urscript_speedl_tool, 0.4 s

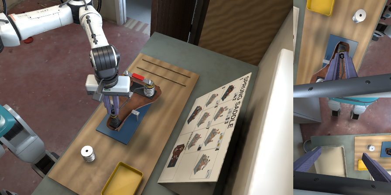R -385 481 163, 0 100 0, 61 0 79, 128. L -105 706 448, 0 100 0, -100 0 4, 14. Base. Camera 870, 2 81 58, 100 -2 0

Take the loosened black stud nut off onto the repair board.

speedl(in_tool([0.000, 0.000, 0.000, 0.00, 0.00, 0.00]), a=5) # right
rq_move(0) # right
speedl(in_tool([-0.001, -0.002, 0.000, 0.00, 0.00, -0.08]), a=5) # left
rq_move(197) # left
set_base([0.000, 0.000, 0.000])
